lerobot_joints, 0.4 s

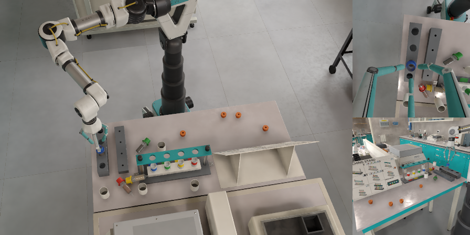R joints 64 94 -78 111 86 -76 -32, 389 -581 154, 0 0 -100, 64 77 0, 44, tips 0 -28 199, 24 14 200, -24 14 199. Torso joints 491. Base. Camera 1296 -630 1624, -50 25 -83, 44 90 1
{"j1.pos": 63.7, "j2.pos": 93.8, "j3.pos": -77.7, "j4.pos": 111.5, "j5.pos": 86.0, "j6.pos": -76.4, "j7.pos": -32.0, "grip.pos": 25, "thumb_x.pos": 0.0, "thumb_y.pos": -28.3, "thumb_z.pos": 199.3, "index_x.pos": 24.5, "index_y.pos": 14.2, "index_z.pos": 199.5, "middle_x.pos": -24.5, "middle_y.pos": 14.0, "middle_z.pos": 199.2, "t1.pos": 490.7, "forward.pos": 0.0, "left.pos": 0.0, "turn_left.pos": 0.0}

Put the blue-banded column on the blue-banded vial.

{"j1.pos": 61.1, "j2.pos": 92.5, "j3.pos": -79.8, "j4.pos": 110.1, "j5.pos": 84.1, "j6.pos": -71.9, "j7.pos": -31.7, "grip.pos": 25, "thumb_x.pos": 0.0, "thumb_y.pos": -28.0, "thumb_z.pos": 199.3, "index_x.pos": 24.5, "index_y.pos": 13.6, "index_z.pos": 199.5, "middle_x.pos": -24.5, "middle_y.pos": 14.2, "middle_z.pos": 199.1, "t1.pos": 490.6, "forward.pos": 0.0, "left.pos": 0.0, "turn_left.pos": 0.0}
